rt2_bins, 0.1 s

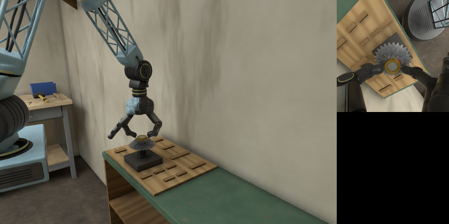R 534 32 135, 0 0 -100, -86 51 0, 43, tips 0 -35 158, 30 124 157, 0 32 160, -30 125 157. Camera 205 -837 505, 45 85 -28, 88 -47 -2

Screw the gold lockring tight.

0 128 128 128 128 128 164 194 128 129 127 128 127 129 128 126 127 128 127 129
